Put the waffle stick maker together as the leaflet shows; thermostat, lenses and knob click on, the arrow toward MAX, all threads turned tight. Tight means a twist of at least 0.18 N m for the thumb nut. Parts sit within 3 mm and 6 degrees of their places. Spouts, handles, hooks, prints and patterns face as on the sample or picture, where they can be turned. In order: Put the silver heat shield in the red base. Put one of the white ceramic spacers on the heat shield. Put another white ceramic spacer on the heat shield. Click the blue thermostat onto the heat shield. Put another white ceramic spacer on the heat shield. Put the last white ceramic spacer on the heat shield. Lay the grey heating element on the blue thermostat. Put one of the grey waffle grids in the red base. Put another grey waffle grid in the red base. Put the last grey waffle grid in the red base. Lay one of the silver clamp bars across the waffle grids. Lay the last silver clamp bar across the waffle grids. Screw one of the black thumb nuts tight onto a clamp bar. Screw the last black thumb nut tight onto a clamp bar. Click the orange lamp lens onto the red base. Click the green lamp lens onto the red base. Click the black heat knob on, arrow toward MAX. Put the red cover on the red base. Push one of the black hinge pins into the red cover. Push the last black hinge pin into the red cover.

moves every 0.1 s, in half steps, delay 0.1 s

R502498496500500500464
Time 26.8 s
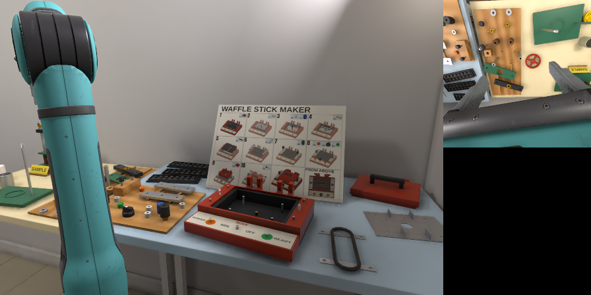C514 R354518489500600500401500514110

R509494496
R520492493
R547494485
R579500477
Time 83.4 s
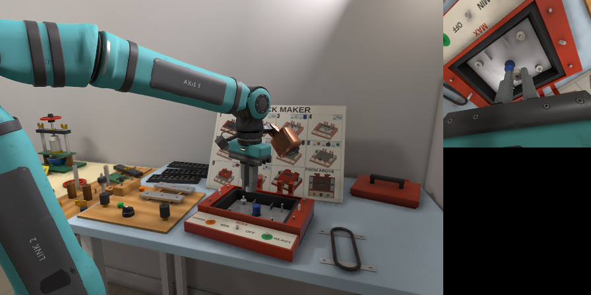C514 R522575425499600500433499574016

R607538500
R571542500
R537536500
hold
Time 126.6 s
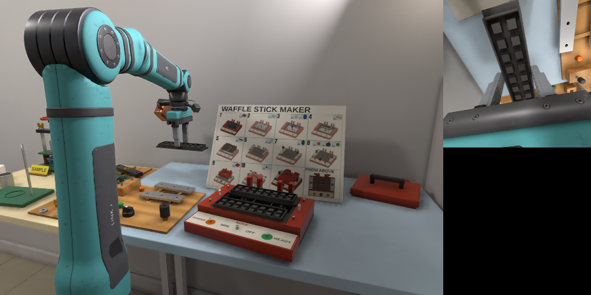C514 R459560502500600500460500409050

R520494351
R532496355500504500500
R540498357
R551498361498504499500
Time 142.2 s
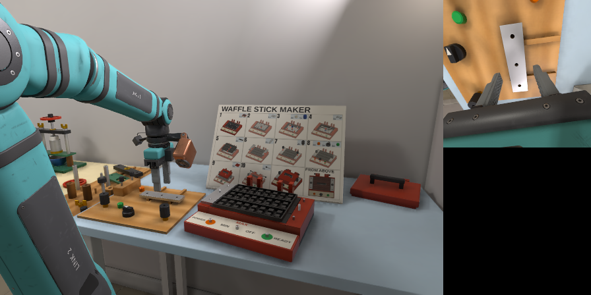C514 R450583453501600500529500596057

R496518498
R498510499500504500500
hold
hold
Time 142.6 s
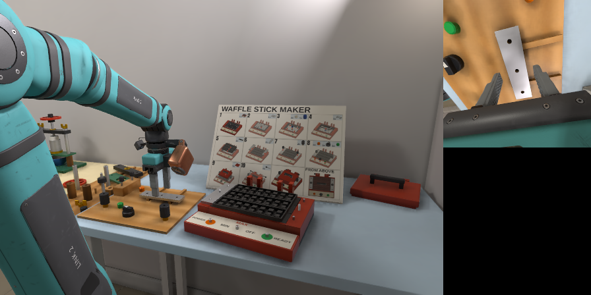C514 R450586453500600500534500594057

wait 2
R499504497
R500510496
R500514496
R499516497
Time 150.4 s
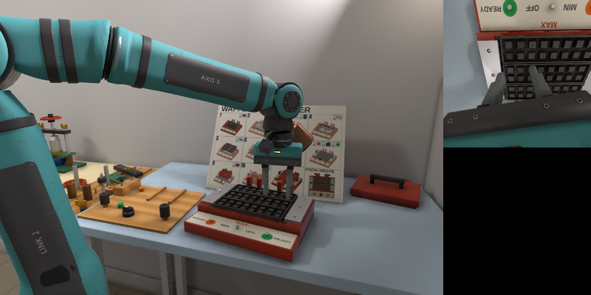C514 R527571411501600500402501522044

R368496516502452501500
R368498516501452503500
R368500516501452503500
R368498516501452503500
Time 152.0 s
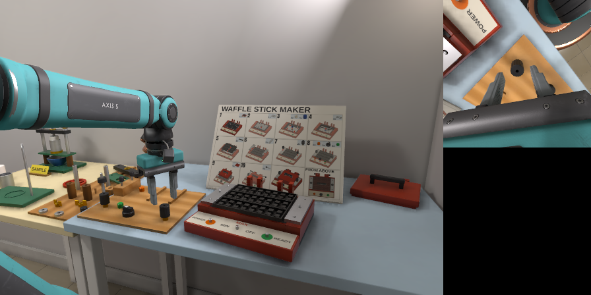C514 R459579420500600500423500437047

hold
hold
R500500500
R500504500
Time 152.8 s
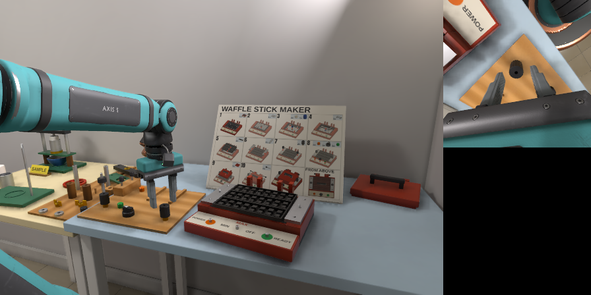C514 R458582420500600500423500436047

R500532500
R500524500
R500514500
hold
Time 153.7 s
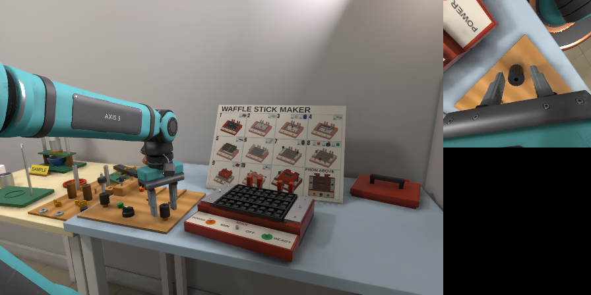C514 R458587420500600500423500436032

R500500500502500501476
hold
hold
R501500498500500500500
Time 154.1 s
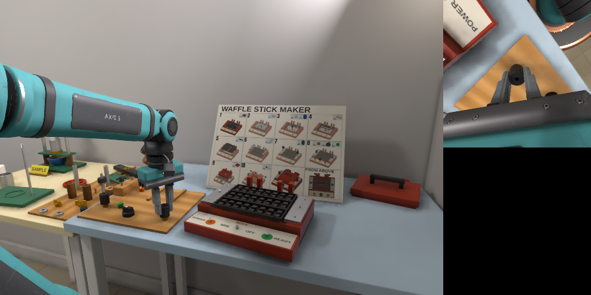C514 R458587420500600500423500436023

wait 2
R502486501500498500500
R505472503500494500500
R525448512500484500500
R552434522500472500500
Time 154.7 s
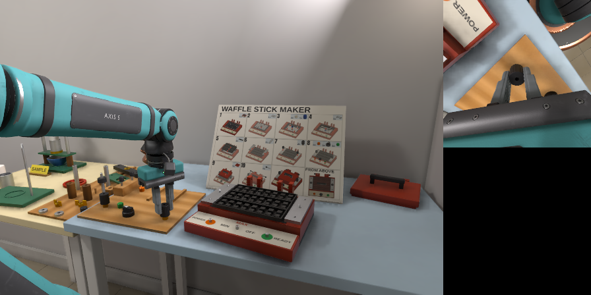C514 R459585420500600500424500435023

R584430535500462500500
R607436545500456500500
R624446552498454499500
R630456553498454499500
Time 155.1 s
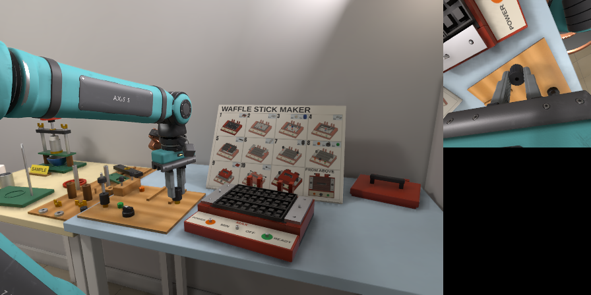C514 R471574426499600501439500421023

R627468552499456497500
R615478545501460498500
R585494533501470498500
R555506521501480498500
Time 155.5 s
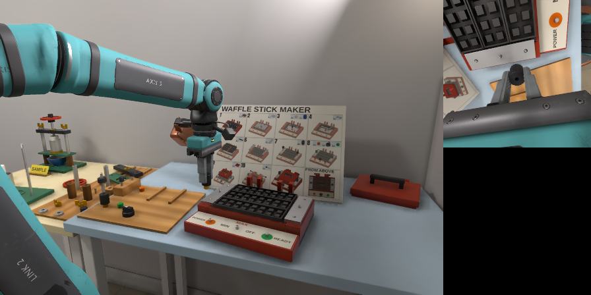C514 R491569434499600501459500409023

R525510509
R510506503
hold
hold
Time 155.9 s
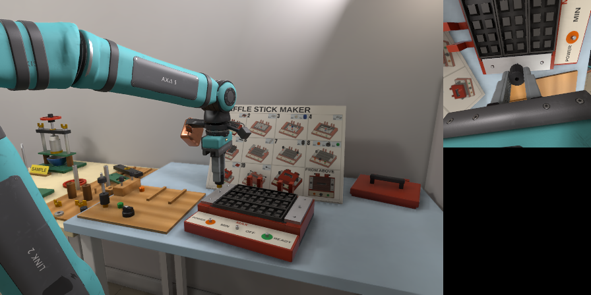C514 R496570436500600501465501406023

hold
R499498497
R499500497
R498504499
R498510499
R498512499
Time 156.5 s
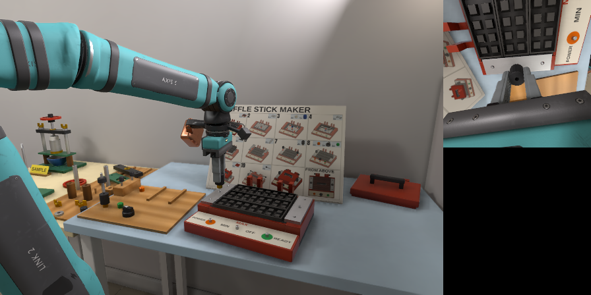C514 R496571436500600501465501406023

R499514497
R499510497
hold
R498502499500500500500
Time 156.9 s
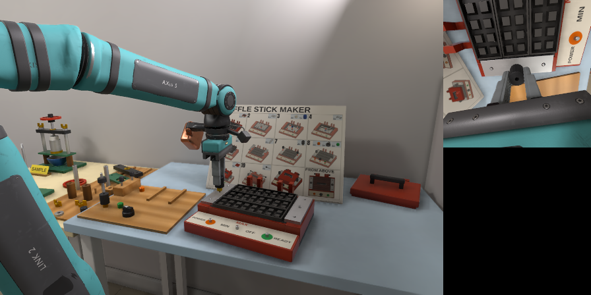C514 R495573436500600500465500406023

hold
hold
R499502497500544500500
R499502497500588500500
R499502497500628500500
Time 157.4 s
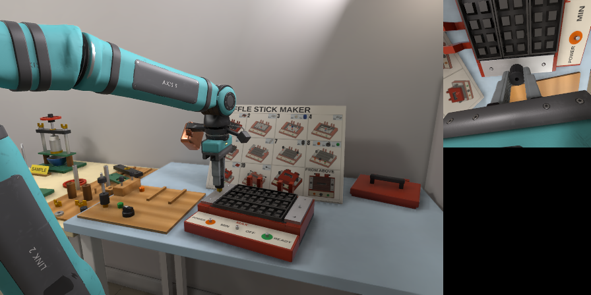C514 R496573436500600500456500410023

R499502497500636500500
R499500497500616500500
R497500496500588500500
R497500496499564502500
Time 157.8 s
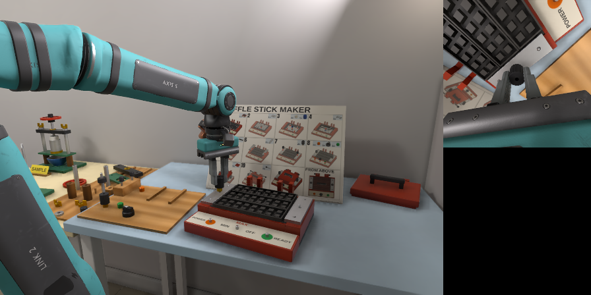C514 R496573436500600500409500458023

R497500496499554502500
R497500496499550502500
R497500496500554500500
R497500496499578502500
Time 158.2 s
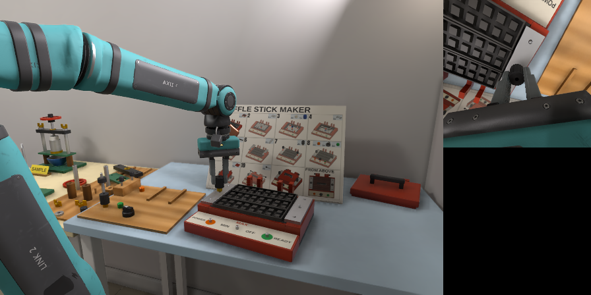C514 R496573436500600500401500488023

R497500496499608502500
R497500496499632502500
R496500498499638502500
R495500497499616502500
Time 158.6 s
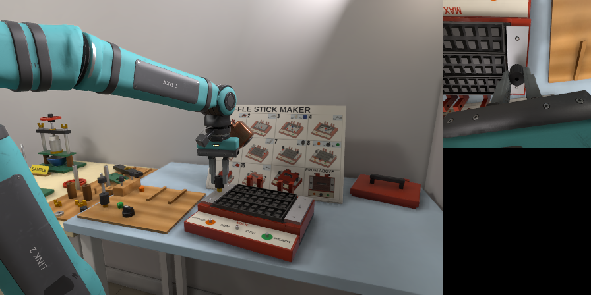C514 R496573436500600500410500543023

R495500497499588502500
R495500497501564503500
R495500497501554503500
R495500497501550503500
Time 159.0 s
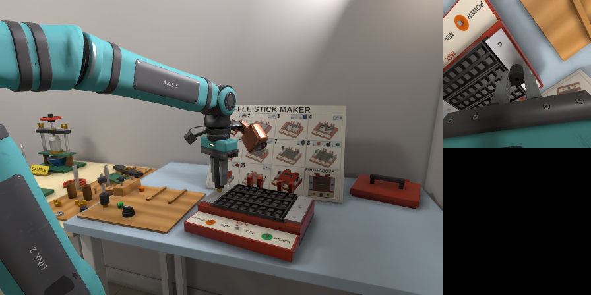C514 R496573436500600500441500581023

R495500497501554503500
R495500497501580503500
R495500497501608503500
R494500499501632503500
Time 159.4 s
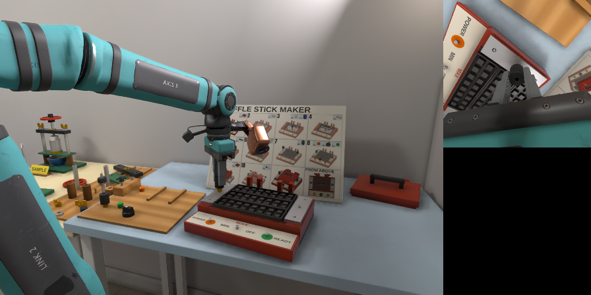C514 R496573436500600500472500596023

R494500499501642503500
R494500499502646501500
R494500499502642501500
R496500500502616501500
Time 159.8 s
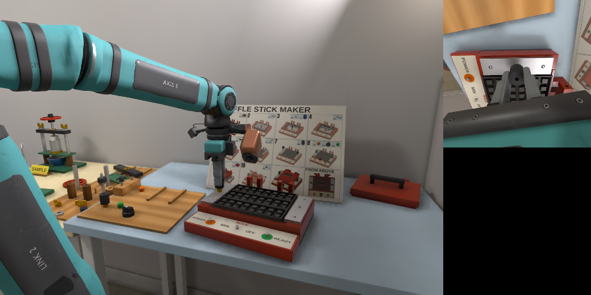C514 R496573436500600500547500588023

R496500500502588501500
R496500500502564501500
R496500500502554501500
R495500502502550501500
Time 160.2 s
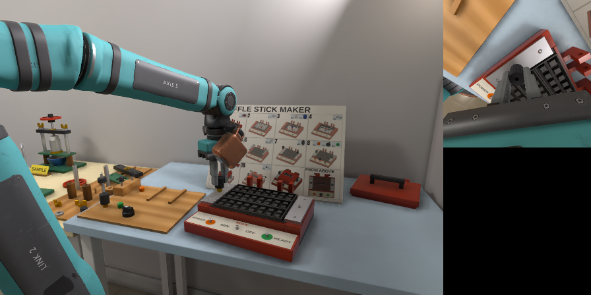C514 R496573436500600500583500555023

R495500502502554501500
R495500502502580501500
R495500502502608501500
R497500501502632501500
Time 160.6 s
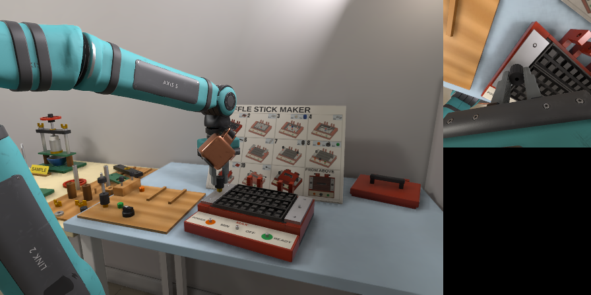C514 R496573436500600500595500531023

R497500501502634501500
R497500501502600501500
R497500501502558501500
hold
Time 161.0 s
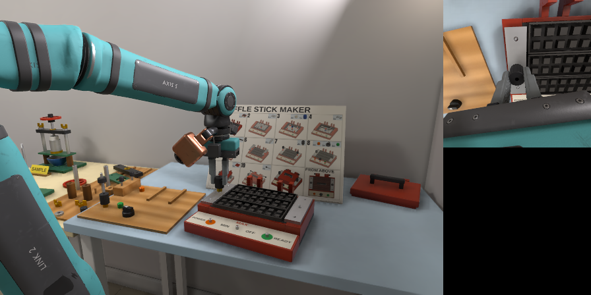C514 R496573436500600500592500460023

hold
hold
hold
R498498499500500500500
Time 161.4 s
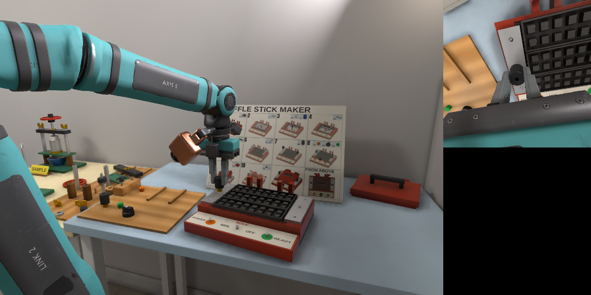C514 R496573436500600500589500455023

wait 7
R498498499502454501510
R497500501502408501509
R497500501502368501500
R498500499501354498500
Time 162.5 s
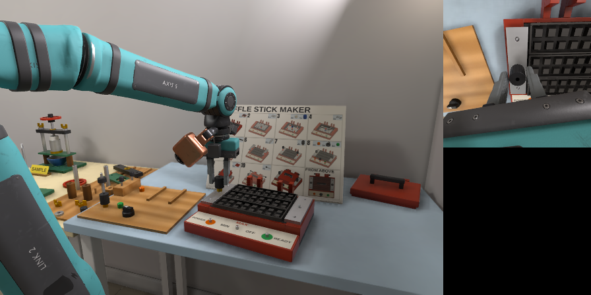C514 R495573436499600500600501490032

R500498500501350498500
R499498497501350498500
R501498498501350498500
R499498497501350498500
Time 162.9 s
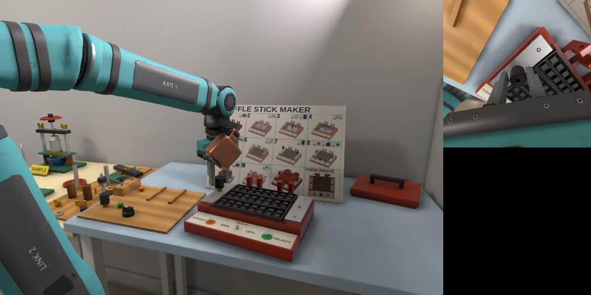C514 R495574436499600500574500567032

R499498497501348498500
R499498497501348498500
R498498499501348498500
R500498500500350500500
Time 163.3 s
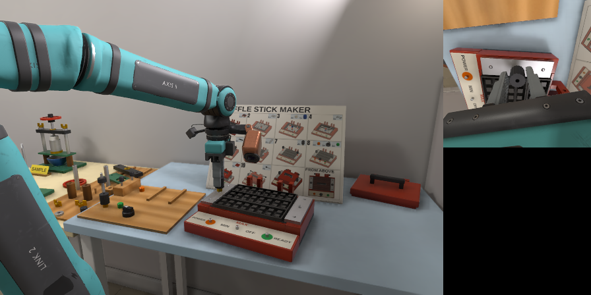C514 R495574436500600500500500600032

R498498499500350500500
R501498498500350500500
R499498497503350499500
R499498497503348499500
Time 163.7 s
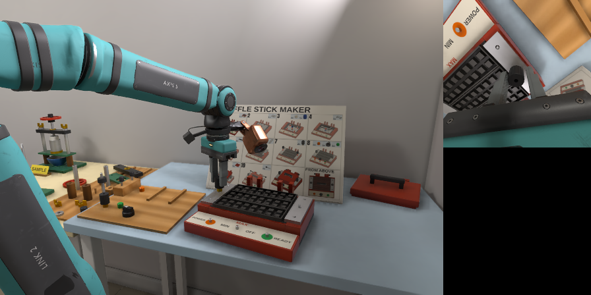C514 R495574436500600500426500567032

R499498497503348499500
R499498497500348500500
R501498498500350500500
R501498498500350500500
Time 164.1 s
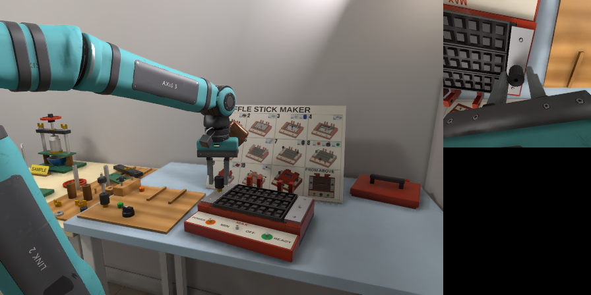C514 R495574436500600500400500490032

R501498498502350501500
R499498497502350501500
R498498499502350501500
R498498499500348500500
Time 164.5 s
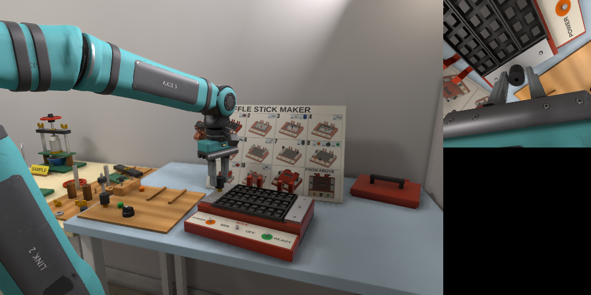C514 R495574436500600500440500420032

R498498499500348500500
R501498498500348500500
R501498498500350500500
R501498498500364500489
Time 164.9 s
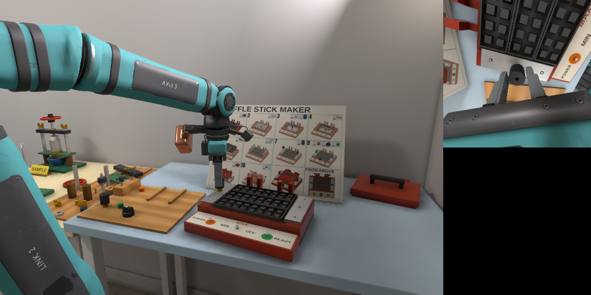C514 R495573436500600500509501400032

R499498497500442500500
R498498499500532500500
R498498499500606500500
R498498499500638500500
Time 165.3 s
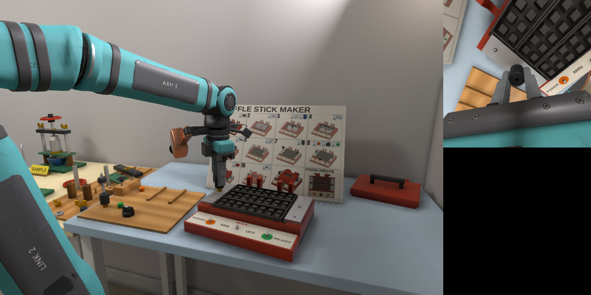C514 R496573436500600500528500404024

R498498499500650500497
R498498499499652502500
R498498499500652500500
R498498499500652500500
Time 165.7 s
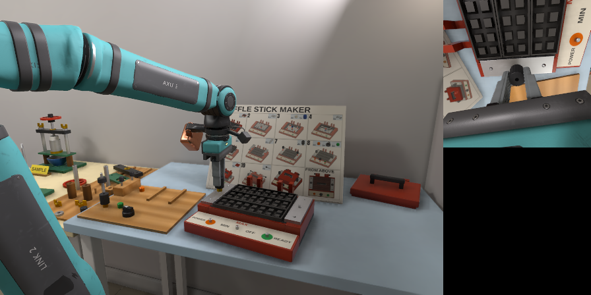C514 R496573436500600500448500415024

R498498499500652500500
R499498497500650500500
R497498496500650500500
R497498496500646500500
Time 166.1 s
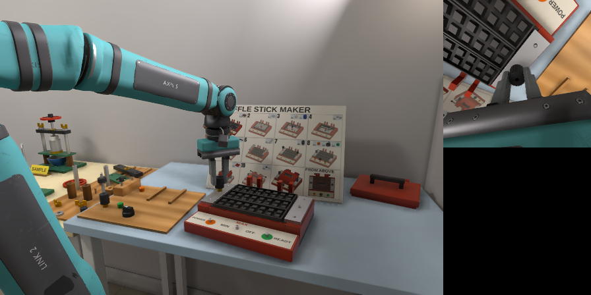C514 R496574436500600500402500481024

R496498498500620500500
R496498498500590500500
R496498498500566500500
R496498498499554502500
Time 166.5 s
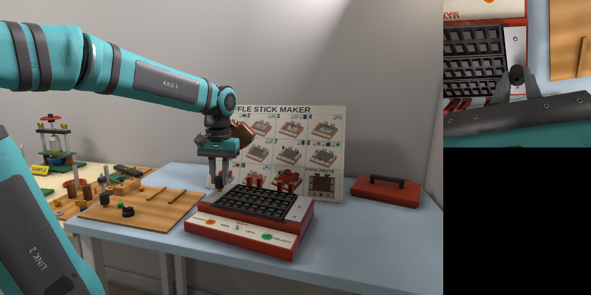C514 R496574436500600500408500539024

R496498498499550502500
R496498498500552500500
R496498498500576500500
R496498498500608500500
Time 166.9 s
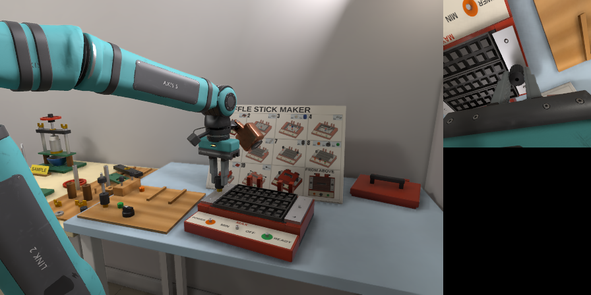C514 R496574436500600500424500565024

R496498498499634502500
R496498498499642502500
R496498498499622502500
R496498498500592500500
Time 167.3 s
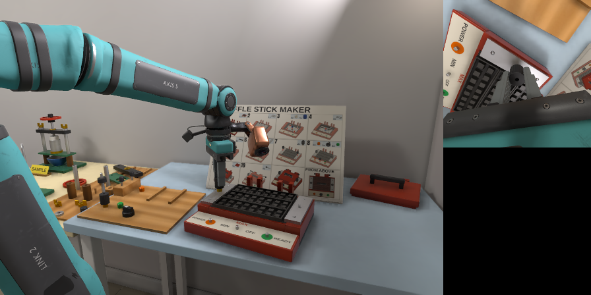C514 R496574436500600500487500599024

R496498498500566500500
R496498500502554501500
R496498500501550503500
R496498500501552503500
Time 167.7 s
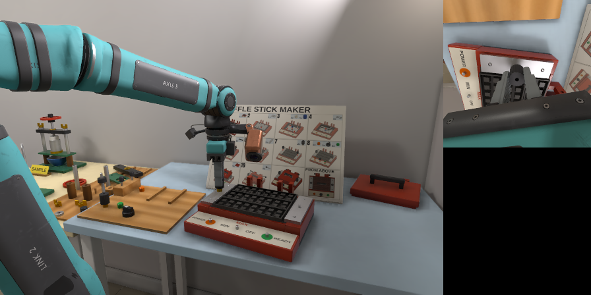C514 R496574436500600500522500598024

R496498500499574502500
R496498500500604500500
R496498500500630500500
R496498500502644501500
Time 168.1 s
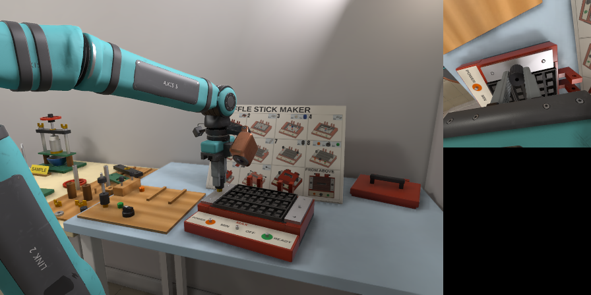C514 R496574436500600500566500575024

R496498500501650503500
R496498500501652503500
R496498500501652503500
R496498500502648501500
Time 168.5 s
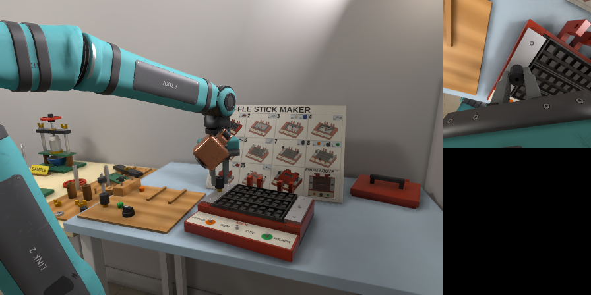C514 R496574436500600500600500502024

R497498501502614501500
R497496501501568503500
hold
hold
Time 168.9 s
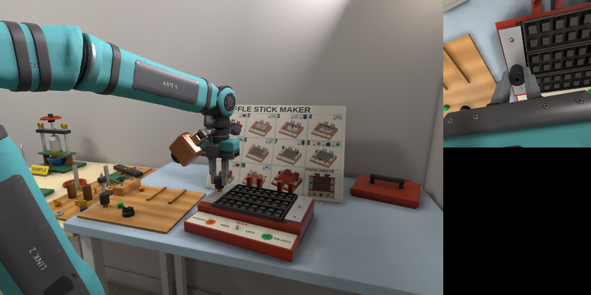C514 R496574436500600500589500454024

hold
hold
R498498499500500500500
hold
hold
hold
R499498497500500500500
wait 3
